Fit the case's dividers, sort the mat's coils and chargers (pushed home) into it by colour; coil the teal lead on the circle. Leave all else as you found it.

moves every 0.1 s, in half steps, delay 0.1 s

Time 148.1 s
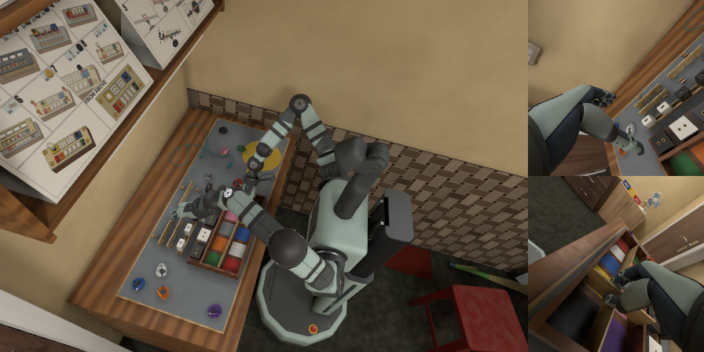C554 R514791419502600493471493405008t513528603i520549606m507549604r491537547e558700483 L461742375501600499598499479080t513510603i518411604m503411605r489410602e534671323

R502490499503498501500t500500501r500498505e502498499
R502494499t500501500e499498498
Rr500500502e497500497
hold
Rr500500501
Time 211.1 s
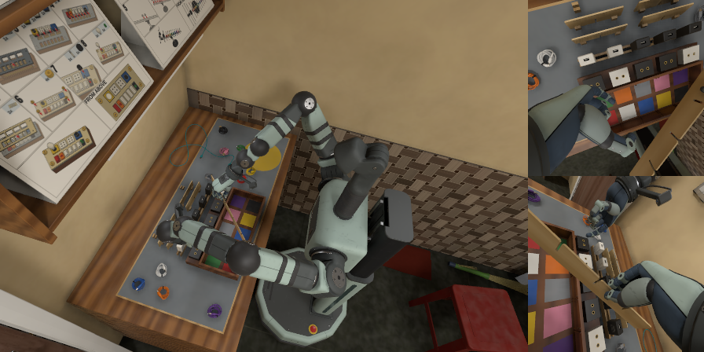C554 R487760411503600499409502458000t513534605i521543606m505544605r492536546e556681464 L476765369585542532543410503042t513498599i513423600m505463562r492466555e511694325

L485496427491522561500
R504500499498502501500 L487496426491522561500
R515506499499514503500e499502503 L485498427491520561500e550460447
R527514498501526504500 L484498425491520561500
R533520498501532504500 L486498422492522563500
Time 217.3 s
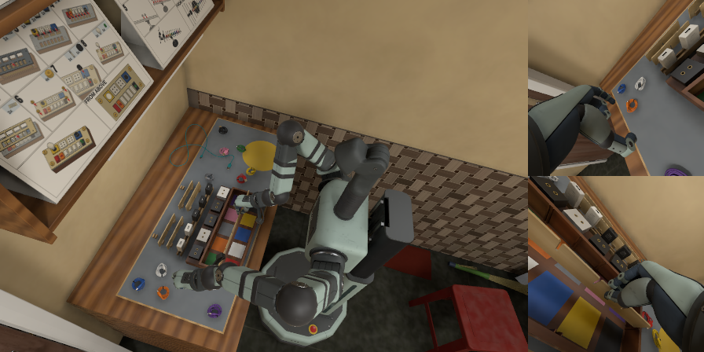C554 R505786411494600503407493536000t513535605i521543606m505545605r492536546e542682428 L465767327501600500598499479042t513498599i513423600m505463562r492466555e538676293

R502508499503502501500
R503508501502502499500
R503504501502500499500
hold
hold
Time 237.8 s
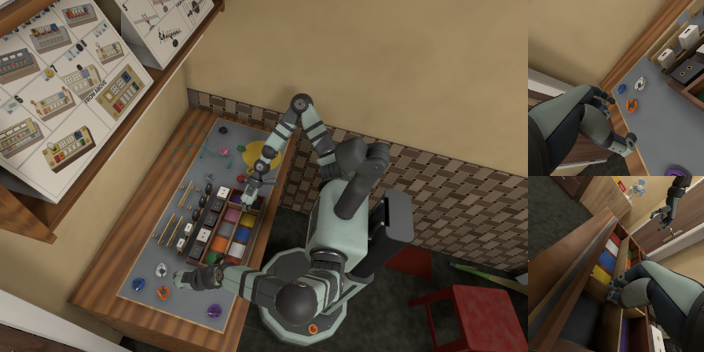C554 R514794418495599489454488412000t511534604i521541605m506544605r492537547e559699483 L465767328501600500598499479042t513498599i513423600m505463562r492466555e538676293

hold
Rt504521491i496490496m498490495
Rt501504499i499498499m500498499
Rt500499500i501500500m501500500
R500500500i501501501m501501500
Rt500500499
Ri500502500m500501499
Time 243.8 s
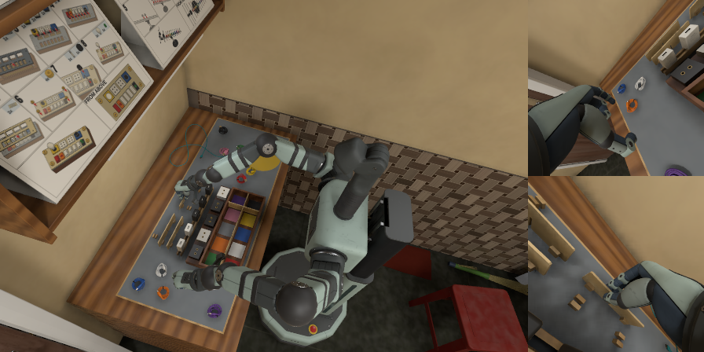C554 R443795430500600500404500528000t513531605i520543606m505544606r492534555e526711438 L465767327501600500598499479042t513498599i513423600m505463562r492466555e539676293

Rt505533480i496485491m498485489
Rt504531482m498486491r500500498
Rt504531483i495483492m498484491r500500498
R503494503r500500498
R503474503i495482492r500500498
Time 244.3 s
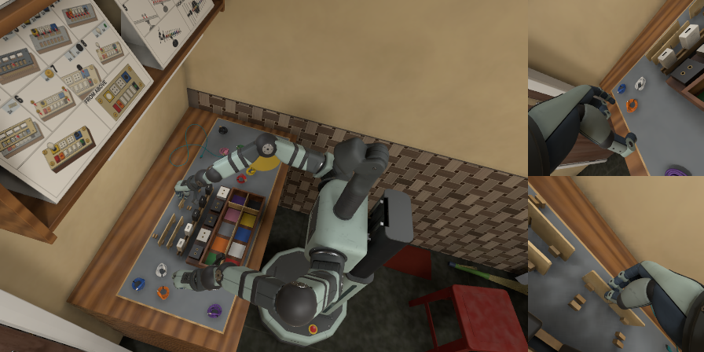C554 R443795430500600500404500528000t513534604i520544606m506544605r492534552e526711438 L465767327501600500598499479042t513498599i513423600m505463562r492466555e539676293

R504450500
R504434500t504531482m498484490r500500498
R508430499500498500500
R522434492501486502500t505531482r500500498
R545446483501472502500
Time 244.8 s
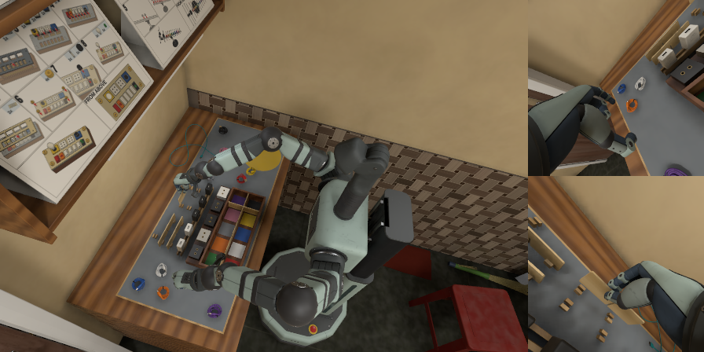C554 R444780429500600500403500526000t513534604i521543606m506544606r492534550e529703439 L465767327501600500598499479042t513498599i513423600m505463562r492466555e539676293

R570468476499458503500e543450557
R585488466497446503500r500501499
R591496464497440503500
R591498464499438503500
R588500462499438503500
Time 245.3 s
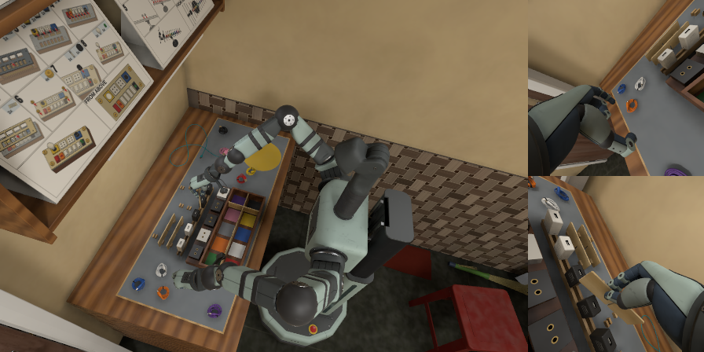C554 R464775421497600498402497480000t513534604i521543606m506544606r492535548e541689453 L465767328501600500598499479042t513498599i513423600m505463562r492466555e539676293

R587500463499438503500r500501499
R587500465497438503500
R587500465496438501500
R589500464498438501500e521506533
R589500464499438503500
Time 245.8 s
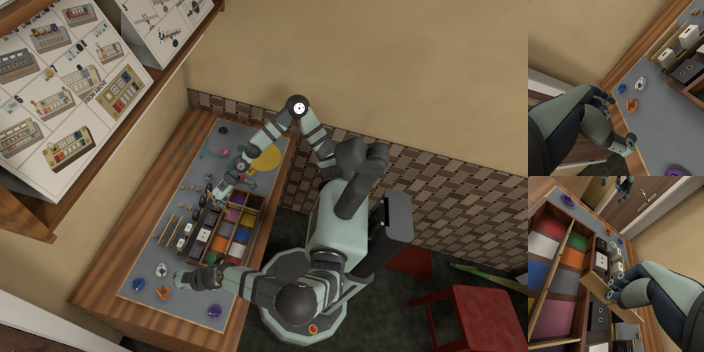C554 R488775410497600494430494429000t513534604i521543606m506544606r492536547e551686465 L465767328501600500598499479042t513498599i513423600m505463562r492466555e538676293

R585500464499442503500
R577502467499450503500
R559512476498462501500
R539522485498476501500
R521526492500488500500
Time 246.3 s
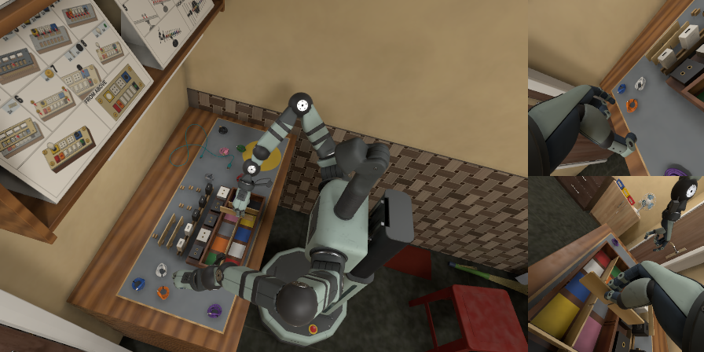C554 R508776402498600491469491405000t513534604i521543606m506544606r492536547e554686468 L465767327501600500598499479042t513498599i513423600m505463562r492466555e538676293

R507522497500496500500
R503514501
R501506502
hold
R502500499
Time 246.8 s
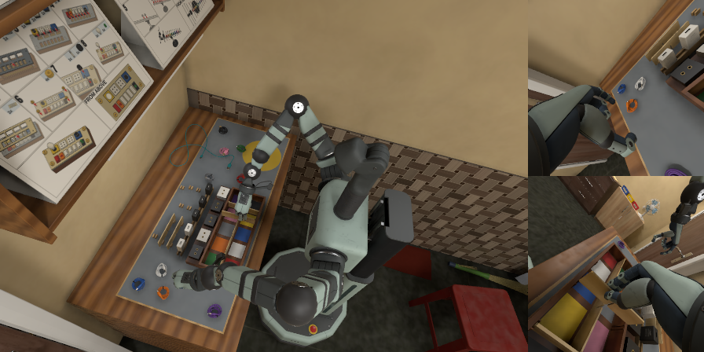C554 R509781401498600491472491404000t513534604i521543606m506544606r492536547e551689468 L465767327501600500598499479042t513498599i513423600m505463562r492466555e538676293

hold
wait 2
R503502501502504506500t506531482i494483491m498483489
R503504501504510509500
R503506501503508507500
R503508501
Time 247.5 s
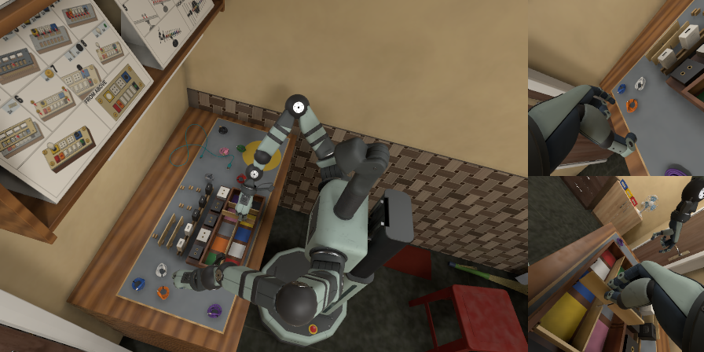C554 R509782401494600493469491405000t513534604i521543606m505543606r492536547e551688468 L465767327501600500598499479042t513498599i513423600m505463562r492466555e538676293

R503508501
R503508501
R504506500
R506504500
hold
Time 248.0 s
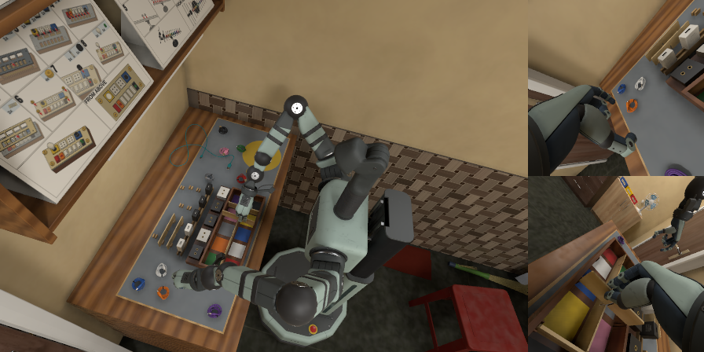C554 R509784401493600493468491406000t513534604i521543606m505543606r492536547e550689468 L465767327501600500598499479042t513498599i513423600m505463562r492466555e538676293

R502502499499500498500
R500504500498500494500
R500504500498500494500
R501504502498500494500
R499504503498500494500
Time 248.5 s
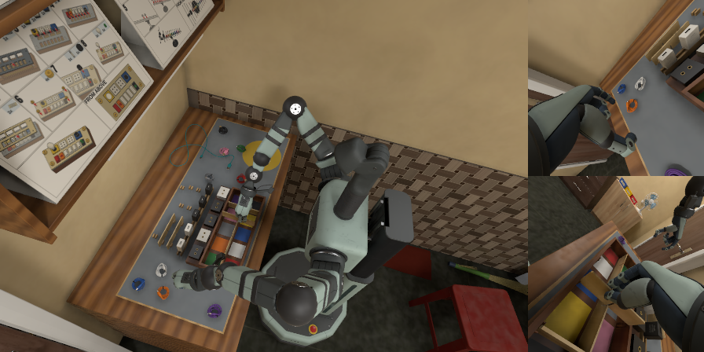C554 R509785401496600492468491406000t513534604i521543606m505544606r492536547e549690468 L465767327501600500598499479042t513498599i513423600m505463562r492466555e538676293

hold
hold
R502500499
hold
hold
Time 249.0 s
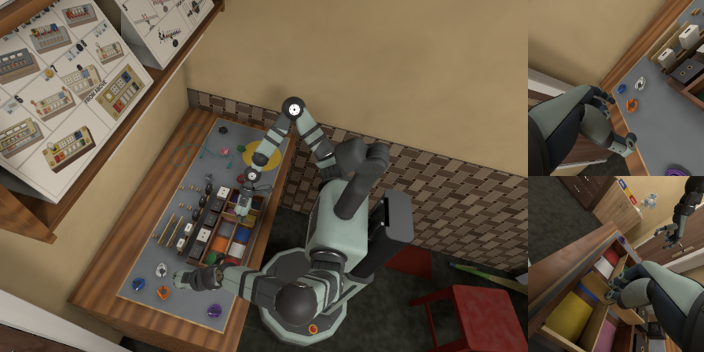C554 R509786401498600491468491406000t513534604i521543606m505544606r492536547e549691468 L465767327501600500598499479042t513498599i513423600m505463562r492466555e538676293

hold
R503508501
R503518501i494482490
R503524501
R503526501
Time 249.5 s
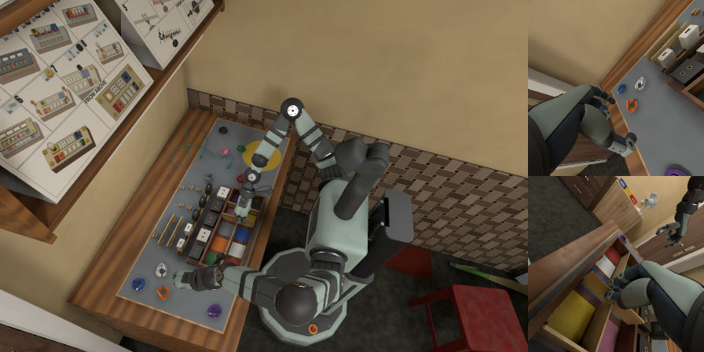C554 R509788401498600491468491406000t513534604i520543605m505544606r492536547e548693468 L465767327501600500598499479042t513498599i513423600m505463562r492466555e538676293

R503522501
R503518501
R502512499
R502506499
hold
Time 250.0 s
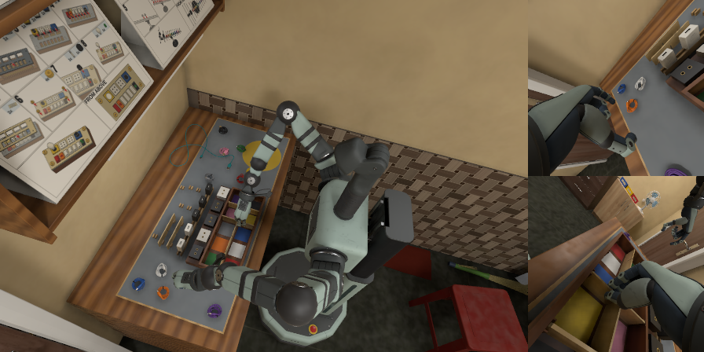C554 R509794401498600491468491406000t513534604i520543605m505543606r492536547e544696467 L465767327501600500598499479042t513498599i513423600m505463562r492466555e538676293

hold
hold
R501504502
R501506502
R503506501
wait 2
Lt500501500m500500501
Lt500503503i502497503m500499510
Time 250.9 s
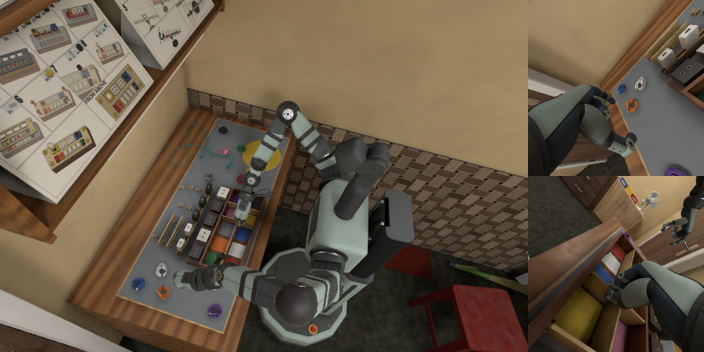C554 R509794401498600491468491406000t513534604i520543605m505543605r492536547e544697467 L465767327501600500598499479042t513498599i513423600m505463562r492466555e538676293

Lt501508505i504492505m499488529
Lt502510504i505490504m499463540
Lt501508502i505495502m500451531
Lt500505500i504498500
Lt499503500i502498500m501478502
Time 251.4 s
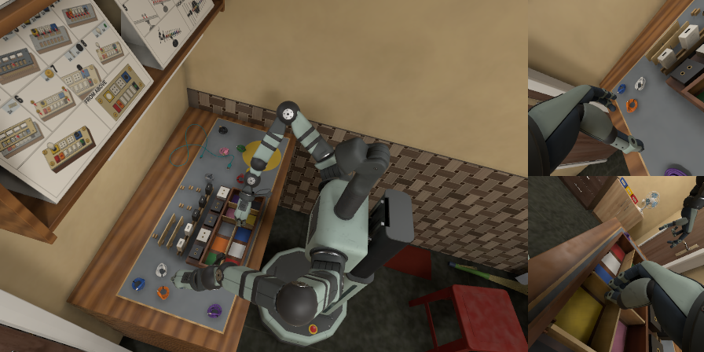C554 R509794401498600491468491406000t513534604i520543605m505543605r492536547e544697467 L465767327501600500598499479077t514509603i518413605m504425605r492466555e538676293

Lm501491500
hold
R502500499
hold
hold
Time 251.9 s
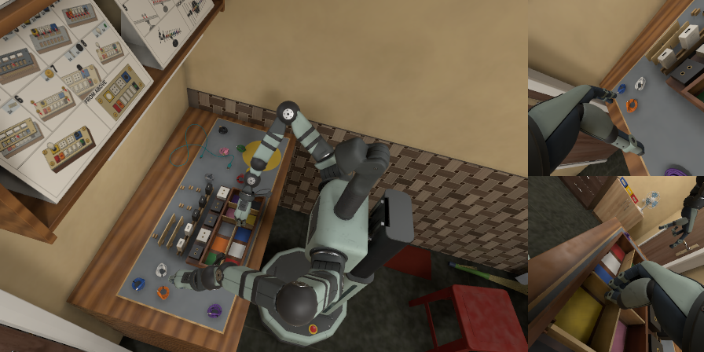C554 R509794401498600491468491406000t513534604i520543605m505543605r492536547e544696467 L465767327501600500598499479080t513511603i520410604m505410606r492466555e538676293

R503500501
R502498499
hold
hold
hold
hold
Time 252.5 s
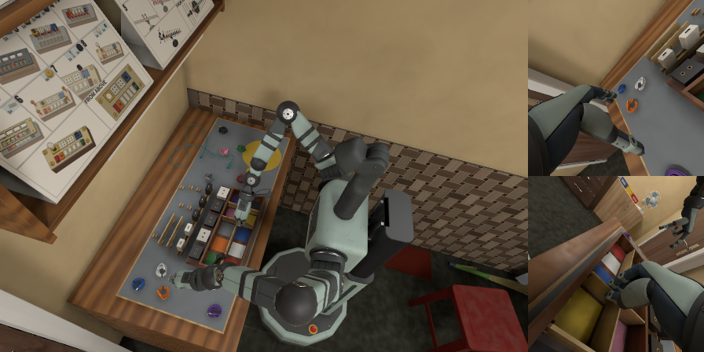C554 R509793401498600491468491406000t513534604i520543605m505543605r492536547e544696467 L465767328501600500598499479080t513511603i520410604m505410606r492466555e538676293

Rt503517493i497491496m500491495 L494502524500502500500t500492501i500506501m500503499
Rt500501500i500500501m500499500 L485506551t500489501i500510501m500507499
Rt500499500m500501500 L476510573500502500500t500487501i500512501m500510500
R503500501i501501500m498501500 L471512588500502500500t499488500i500511500m500511500
Rt500500499i500501499m499501499 L470514595500504500500t499488500i500511500m500511500
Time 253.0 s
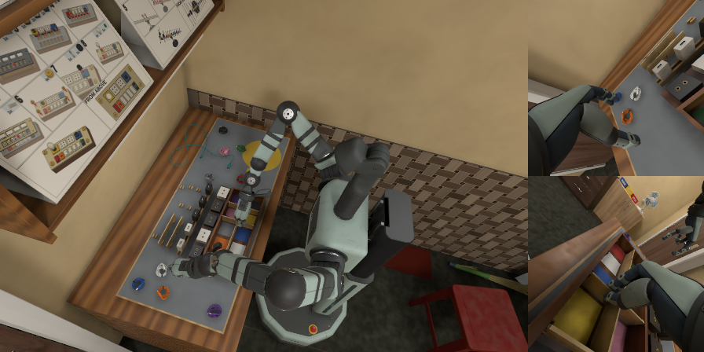C554 R509793401498600491468491406000t512531605i520543606m506545606r492536547e544696467 L460768339501600500598499478066t513499604i520422605m505419605r492466555e533676301

Rt500500499i501505500 L470514595t500488500i500511500m500511500
Rt500497499i501508499m500505500 L471512594501504502500t500488500i500511500m500511500
R503496501t501493500i501513499m500508500r500499504 L471512594t500488500i500511500m500511500
R503478501i500511499r500498505 L470512595502502499500t500490500i500511500m500511500
R501458502t500497501i500505500r500498506 L469514593502504499500t500491500i500505500m500511500
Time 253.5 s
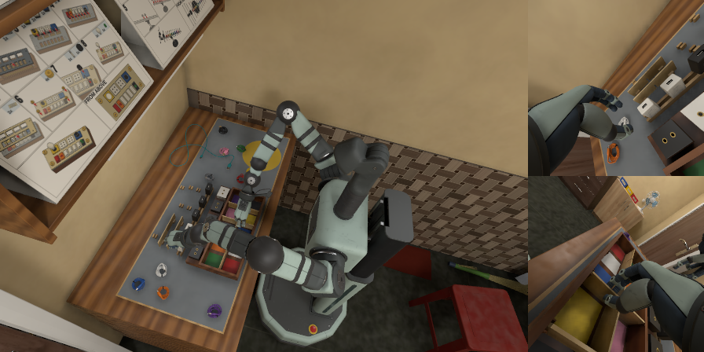C554 R509793401499600491468491406012t513526604i520551605m505551605r492535549e544696467 L451772365501600500597499475031t512481605i520439605m505436605r492466555e521681322

R500438506500502500500r500499505 L471514592501504502500t500497500i500505500m500507500
R499428515500508500500t500501500i500498500 L472514590t500497500i500504500m500505500
R495436543501524497500 L476526578501502502500i500502500m500501500
R488452571501542497500 L481540563t501492498i500505499m500504499r500500499
R483468585503552497500 L487544539500502500500t500499500i500501500m500501500r500500501
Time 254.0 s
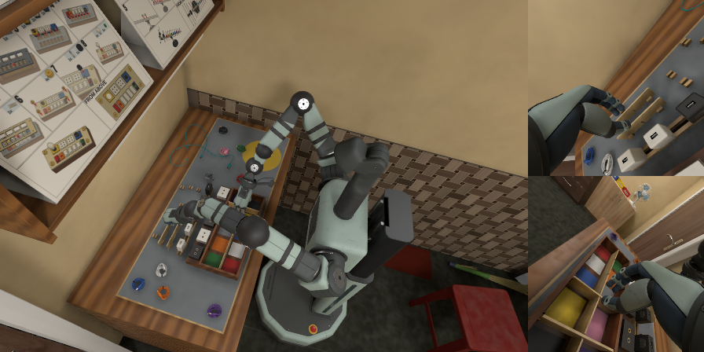C554 R508777408498600492456492411015t513525604i520553605m505553605r492534555e556686470 L442778389501600500596499472017t512475605i520446605m505445605r492466555e515692342

R483478592503558497500 L496540517m500501500
R483482592503560497500 L499532503r500500501
R483484590503558497500 L501522497
R483484590503558497500 L501512497
R483484590504558499500 L501508497
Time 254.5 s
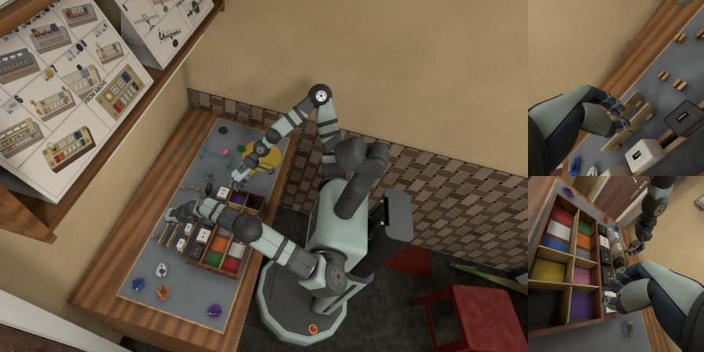C554 R503771434498600495415496447015t513525604i520553605m505553605r492534555e572683478 L441788393501600500596499472014t513474605i520447605m505447605r492466556e511700348

R481484593504558499500e522492500
R481484593503560497500e511492496
R483482590503558497500e502488489
R484484587503556497500e494488485
R485486574504546499500
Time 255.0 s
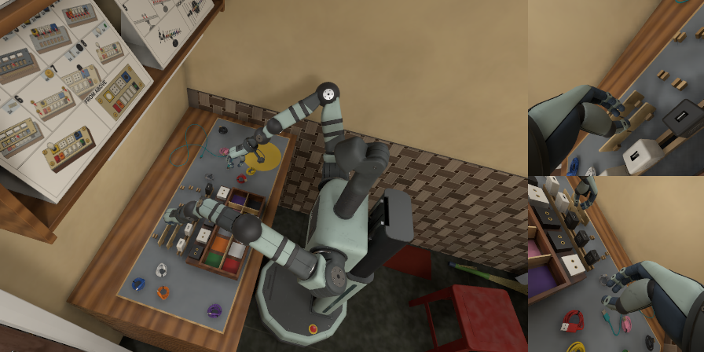C554 R497767460499600498400499500015t513525604i520553605m505553605r492534555e579680478 L441788393501600500596499472014t513474605i520447605m505447605r492466556e511701348

R490488553504532499500
R495492527502516499500
hold
hold
hold
hold
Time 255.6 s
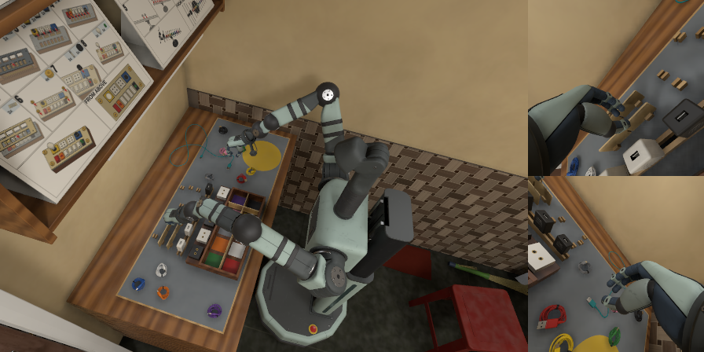C554 R495766470500600500402500521015t513525604i520553605m505553605r492534555e578679476 L441788393501600500596499472014t513474605i520447605m505447605r492466556e511701348

hold
R500498494 L502498495
hold
hold
L501500497
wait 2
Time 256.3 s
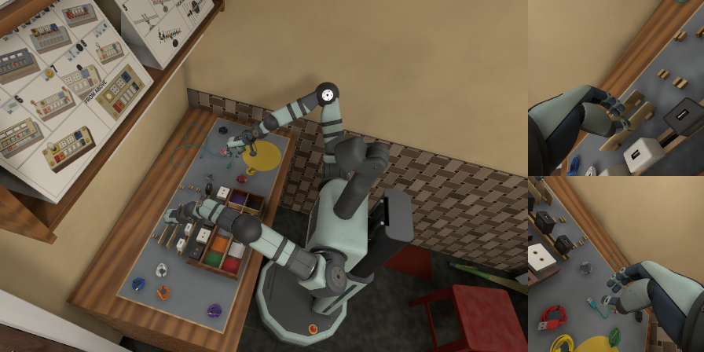C554 R495766469500600500402500521015t513525604i520553605m505553605r492534555e577678476 L441788393501600500596499472014t513474605i520447605m505447605r492466556e511701348

L502510495
L505522490
L503530490
L502532495
L501522497
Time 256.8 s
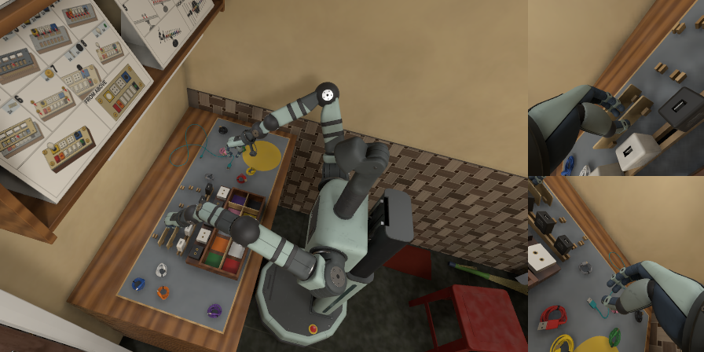C554 R495766469500600500402500521015t513525604i520553605m505553605r492534555e577678476 L441794392501600500596499472014t512474605i520447605m505447605r492466556e510703347

hold
L504500499
R503498497
hold
hold
Lt500497500i500503500m500502500
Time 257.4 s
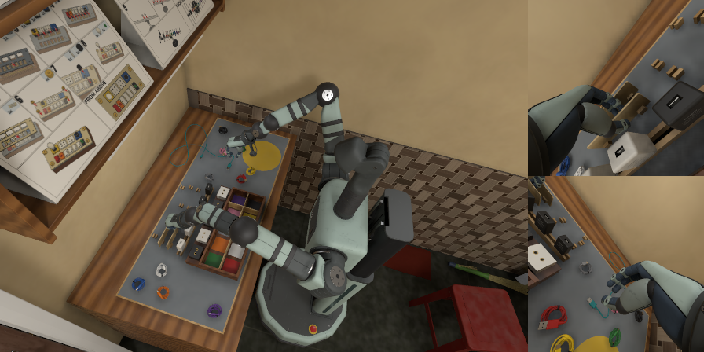C554 R495766469500600500402500521015t513525604i520553605m505553605r492534555e577678476 L441796392501600500596499472014t512474605i520447605m505447605r492466556e509705348

L501498497t500494500i500505500m500504500
Li500506500m500504500
Lt500495500i500506500m500505500
Lt500495500i500506500m500505500
Lt500495500i500506500m500505500
Lt500500499i500502499m500505500
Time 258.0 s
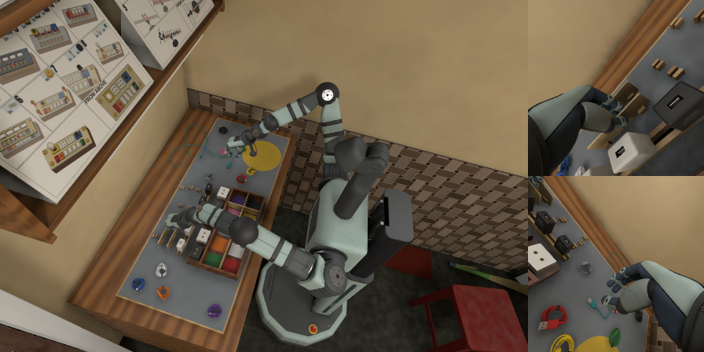C554 R495766469500600500402500521015t513525604i520553605m505553605r492534555e577678476 L441796392501600500596499472002t513468605i520454606m505453605r492466556e509705348

Lt500495498i499505498m500501499
Lt502481492i498509496m499506496r500500498
Lt504468484i497513494m499510493
Lt505464480i496515492m499512492r500500497
hold
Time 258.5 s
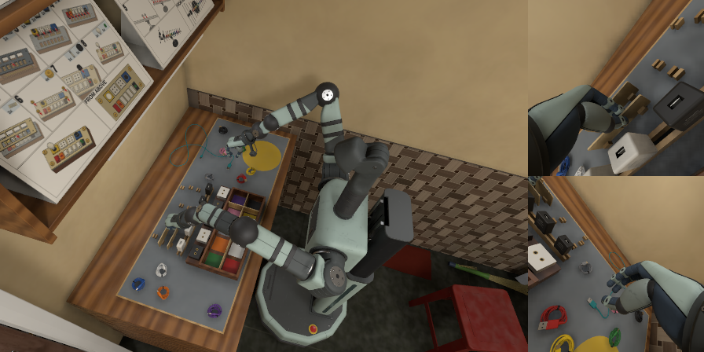C554 R495766469500600500402500521015t513525604i520553605m505553605r492534555e577678476 L441796392501600500596499472000t512467605i520458606m505457604r492466554e509705348

L501490497i495516492r500500498
L501468497t505467481i496518491m499513493r500500498
L501446497r500500498
L501432497
L509430495500506500500t505468482m499514492r500500498
